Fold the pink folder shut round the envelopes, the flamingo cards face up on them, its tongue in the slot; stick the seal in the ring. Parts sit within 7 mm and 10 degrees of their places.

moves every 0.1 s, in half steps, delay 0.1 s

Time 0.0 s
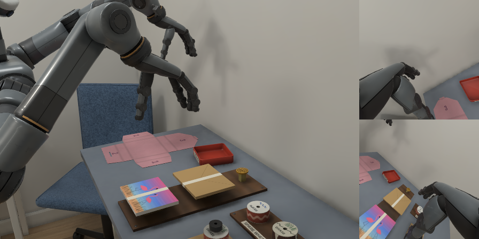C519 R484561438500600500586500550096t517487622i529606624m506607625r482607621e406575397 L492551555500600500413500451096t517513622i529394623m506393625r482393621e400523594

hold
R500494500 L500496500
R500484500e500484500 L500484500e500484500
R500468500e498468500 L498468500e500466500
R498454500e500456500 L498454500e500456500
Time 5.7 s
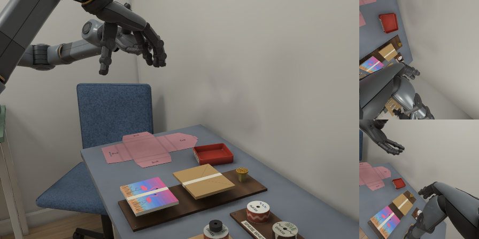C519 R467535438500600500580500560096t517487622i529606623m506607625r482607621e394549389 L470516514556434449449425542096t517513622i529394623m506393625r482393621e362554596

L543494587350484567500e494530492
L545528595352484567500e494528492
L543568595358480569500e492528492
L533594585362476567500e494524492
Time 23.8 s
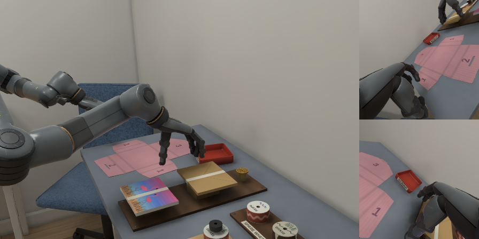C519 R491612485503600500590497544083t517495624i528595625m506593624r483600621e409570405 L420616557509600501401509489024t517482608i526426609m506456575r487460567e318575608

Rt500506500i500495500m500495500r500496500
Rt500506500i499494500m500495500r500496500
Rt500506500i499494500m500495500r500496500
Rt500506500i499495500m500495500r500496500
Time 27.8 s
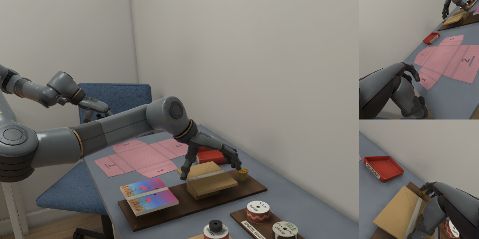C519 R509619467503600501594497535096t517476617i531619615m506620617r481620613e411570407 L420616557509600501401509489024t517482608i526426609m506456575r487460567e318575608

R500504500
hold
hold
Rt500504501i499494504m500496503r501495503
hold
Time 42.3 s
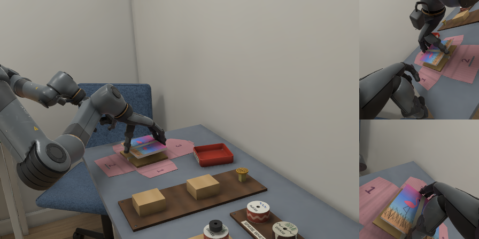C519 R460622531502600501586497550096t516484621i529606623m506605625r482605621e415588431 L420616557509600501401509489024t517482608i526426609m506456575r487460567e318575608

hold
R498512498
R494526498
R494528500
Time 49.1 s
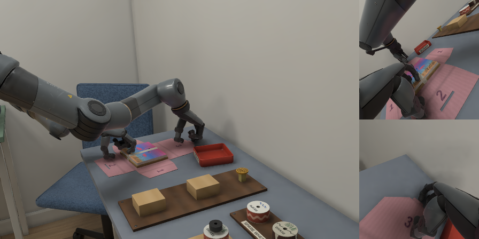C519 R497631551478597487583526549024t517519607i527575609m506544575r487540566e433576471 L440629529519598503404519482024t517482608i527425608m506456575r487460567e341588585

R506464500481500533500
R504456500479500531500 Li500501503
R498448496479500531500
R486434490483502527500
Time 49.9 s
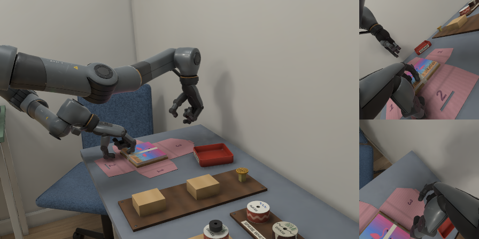C519 R488605546445577467566564539024t517519607i526574609m506544575r487540566e439559486 L440629529519598503404519482024t517482608i526426609m506456575r487460567e341588585

R457470471500502500500
R494500494504502494500
R535530517508500488500
R551552528511500482500 Li500501502
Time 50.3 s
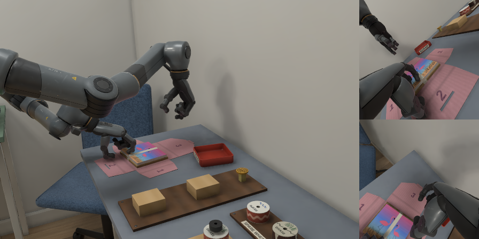C519 R487604545449580470569559541024t517519607i526574609m506544575r487540566e439563479 L440629529519598503404519481024t517482608i526425609m506456575r487460567e341588585

R547566528515500473500
R537576521519498469500 Li500501502
R527576515521498467500
R516568509521500467500
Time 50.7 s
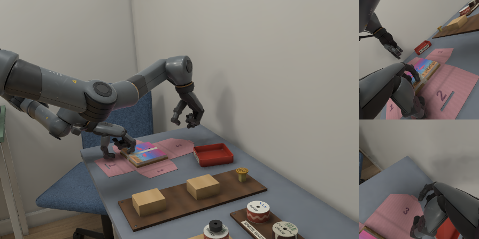C519 R495619550466592480579539547024t517519607i526574609m506544575r487540566e437569477 L440629529519598503404519481024t517482608i526426609m506456575r487460567e341588585

R508558506521500465500
R500546502521500465500
R496536500521500467500
R496526498521500469500
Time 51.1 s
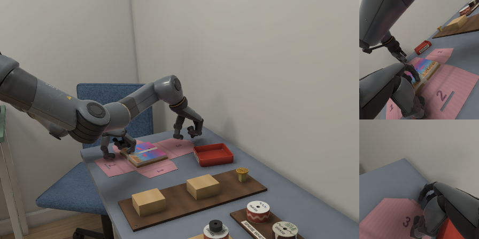C519 R497629551491599494586511550024t517519607i526574609m506544575r487540566e432579466 L440629529519598503404519481024t517482608i526426609m506456575r487460567e341588585

R496520498519498469500
R496514500515498475500
R496512500511500482500
R496508498508500490500
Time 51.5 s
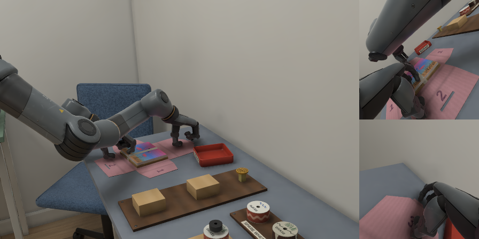C519 R497632551510599505586489550024t517519607i526574609m506544575r487540566e427585458 L440629529519598503404519481024t517482608i526426609m506456575r487460567e341588585

R492504496504500496500
R492504494
R492506492498500502500t500499501
R492508492496500506500
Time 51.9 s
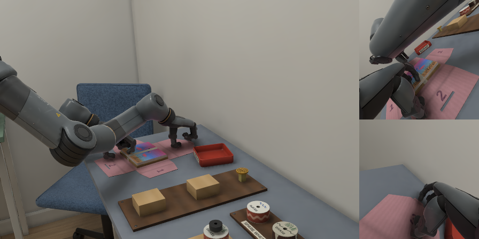C519 R495632550511599507585487550023t517520607i526574609m506544575r487540566e425587456 L440629529519598503404519481024t517482608i526426609m506456575r487460567e341588585

R494508494494500510500t500498501e508490500
R496508496494500510500 Li500501501
R498508496494500508500t500497502
R498506498496500506500t500497502
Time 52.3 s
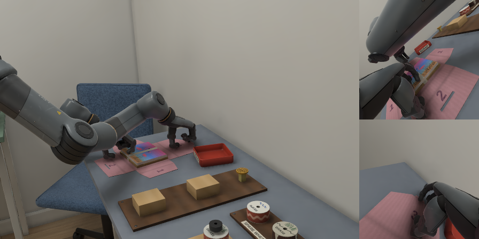C519 R494632549506600504586493551022t517520607i526574609m506544575r487540566e426585456 L440629529519598503404519481024t517482608i526426609m506456575r487460567e341588585

R500506498t500496502
Rt500496501 Li500501502
Rt500496501
R502502500
R512482506494500508500t500496501
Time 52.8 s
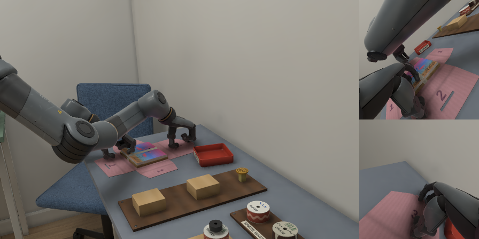C519 R493632549504600502586496551024t518518608i526574609m506544575r487540566e427585456 L440629529519598503404519481024t517482608i527426609m506456575r487460567e341588585

R524462511490500514500
R535462519490500514500t499500500
R533480519492500512500t500502499
R522492513t500503499
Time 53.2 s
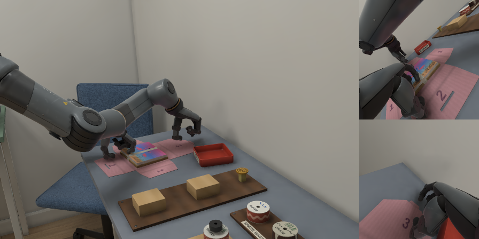C519 R499626552493600496586508551026t517517608i526574609m506544575r487540566e432578465 L440629529519598503404519481024t517482608i526426609m506456575r487460567e341588585

hold
hold
Li500501503
hold
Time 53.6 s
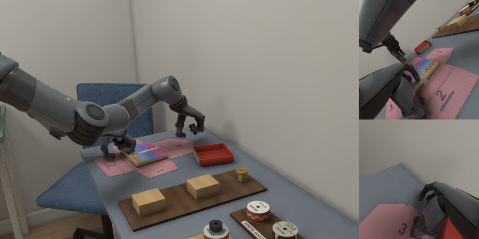C519 R500626552493600496586508551024t517518608i526574609m506544575r487540566e433577466 L440629529519598503404519481024t517482608i526426609m506456575r487460567e341588585

hold
hold
hold
R502504500
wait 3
R500520500 Li500500502
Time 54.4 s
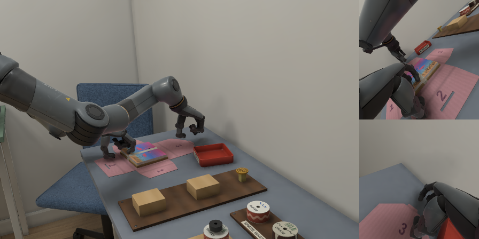C519 R500626552493600496586508551024t517518608i526574609m506544575r487540566e433578466 L440628529519598503404519481024t517482608i526426609m506456575r487460567e341588585

R500538498
R498540496
R500530496498502500500
Li500500501
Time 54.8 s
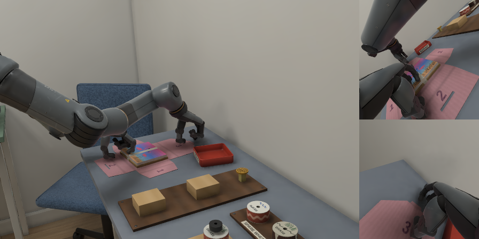C519 R499632552493600496586508551024t517518608i526574609m506544575r487540566e431579467 L440628529519598503404519482024t517482608i526426609m506456575r487460567e341588585

hold
R500508500500500502500
Li500501502
R500508498i500501501
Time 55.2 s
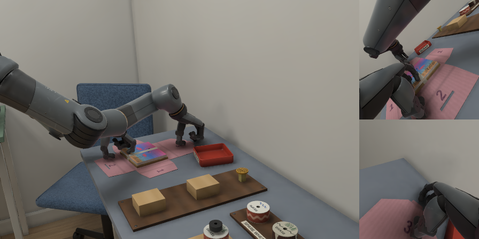C519 R499633552493600496586508550024t517518608i526573608m506544575r487540566e431579467 L440629529519598503404519482024t517482608i527425608m506456575r487460567e341588585

R494506494 L498514502
R488506492
R488506492
R490506492498500502500 Li500501502
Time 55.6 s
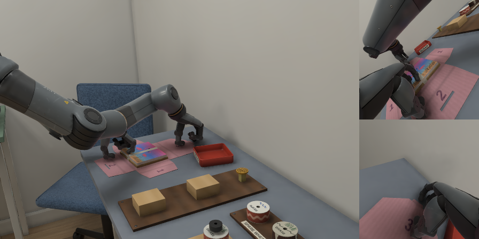C519 R498633551493600496586508550024t518519608i526574609m506544575r487540566e431580466 L440629529519598503404519481024t517482608i527425609m506456575r487460567e341588585

R498500496492500510500 L498514502
R504494498487500520500
R506486500481502529500
R506480500481502533500i500498500
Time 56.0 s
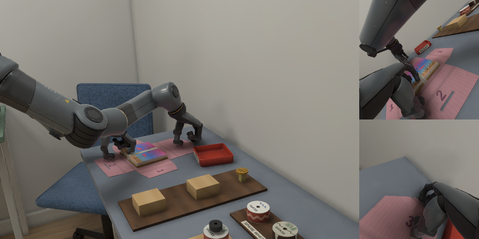C519 R497632550483598490585519549025t517519608i527576609m506544575r487540566e433576471 L440629529519598503404519481024t517482608i526426609m506456575r487460567e341588585

R506472502481500533500 Li500501502
R506468500481500531500i500497500
R502478502489500518500
Ri500497499
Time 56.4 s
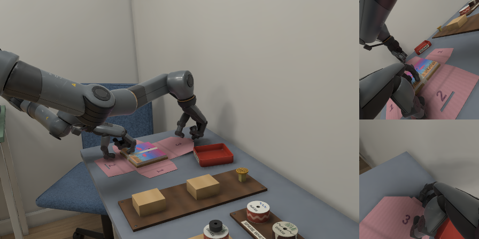C519 R497625550461590478577545545024t517519608i526574610m506544575r487540566e436566484 L440629529519598503404519482024t517482608i526426609m506456575r487460567e341588585

R502500498i500500499
hold
hold
Li500500503
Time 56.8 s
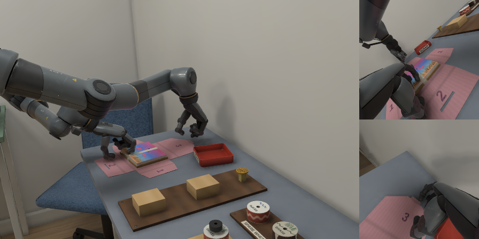C519 R497625550461589477577545545024t517519608i526574609m506544575r487540566e436566484 L440629529519598503404519481024t517482608i526426609m506456575r487460567e341588585

R504508502504500494500
R506516504509500482500
R506524504515500473500 Li500500502
R504526504519500471500e490542438
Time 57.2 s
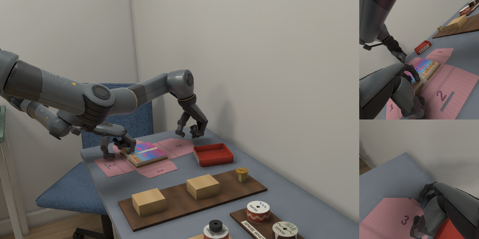C519 R498628551472594483582533547024t517519608i526574609m506544575r487540566e435571478 L440628529519598503404519482024t517482608i526426609m506456575r487460567e341588585

R502526504519498471500
R500526502517498473500
R496520500511500482500
R492512496506500492500
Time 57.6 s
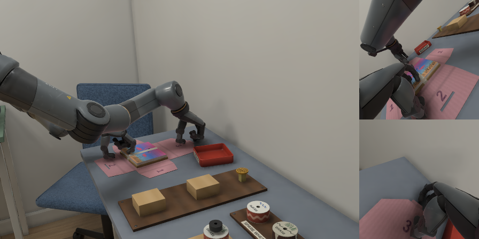C519 R499632552490599494586511550024t517519608i526574609m506544575r487540566e432578467 L440628529519598503404519482024t517482608i526426609m506456575r487460567e341588585

R490506494
R490506492
R492506492i500500501
Ri500500501
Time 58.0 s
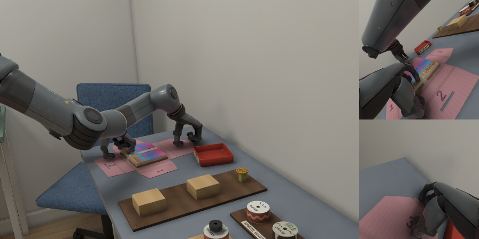C519 R497632551492600495586510550025t517519608i527575609m506544575r487540566e431580464 L440628529519598503404519482024t517482608i526426609m506456575r487460567e341588585

hold
R498508498
Ri500498500 Li500499501
Ri500497500
hold
R500506498496500504500i500496500
R502502498492500512500 Li500500502
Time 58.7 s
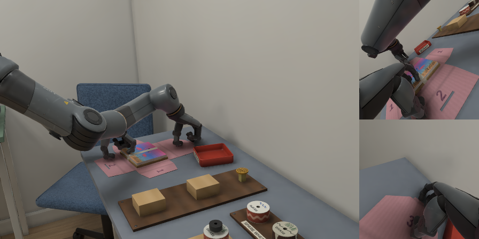C519 R497632550491599495586510550025t517519608i527576609m506544575r487540566e431580465 L440629529519598503404519482024t517482608i527425608m506456575r487460567e341588585

R504498500489500518500
R504494500487500520500i500496500
R504490500487500520500i500496500
R504486500487500520500 Li500500503
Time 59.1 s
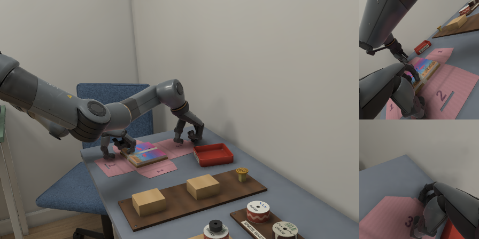C519 R497631550478597487583526549024t517519608i527575610m506544575r487540566e434575472 L440629529519598503404519482024t517482608i526426608m506456575r487460567e341588585

R504488500489500516500i500496499
hold
R500498498
R500500498500500502500i500497499
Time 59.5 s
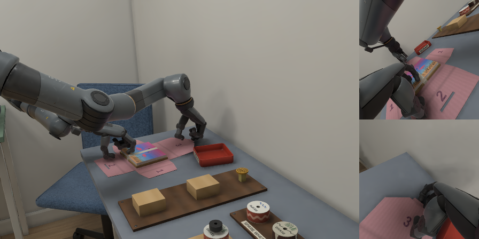C519 R497629551471594483581534547024t517519608i526574609m506544575r487540566e435572476 L440629529519598503404519482024t517482608i526426609m506456575r487460567e341588585

hold
Li500499503
hold
R500494500494500506500i500498499 Li500498503
R500482498489500518500
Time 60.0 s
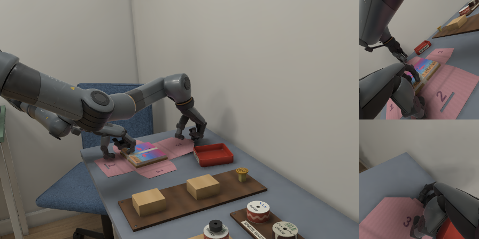C519 R497629550471594483581534547023t517519608i526573609m506544575r487540566e435572476 L440629529519598503404519482023t517482608i526427609m506456575r487460567e341588585

R500466498483500527500
R500454496481500531500
R490440492483502531500 L498514504
R478428487485502525500
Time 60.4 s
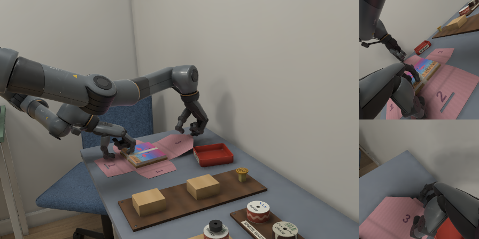C519 R496621550453584472572555542023t517519608i526573608m506544575r487540566e437558491 L440628529519598503404519482023t517482608i526427609m506456575r487460567e341588585

R465430481489500518500 Li500497502
R457438477i500499500
R453450474e514532428
R451462470i500500501
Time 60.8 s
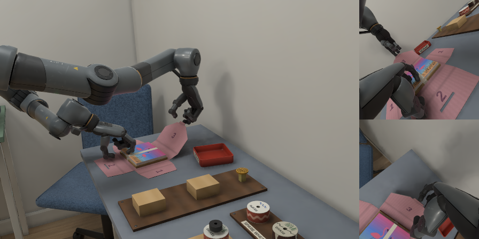C519 R488605545445577468566564539023t517519608i526572608m506544575r487540566e439560482 L440629528519598503404519482024t517482608i526426609m506456575r487460567e341588585

R473484483502500498500i500501501
R516514509506500492500
R545542527510500486500
R551560530513498478500i500501500
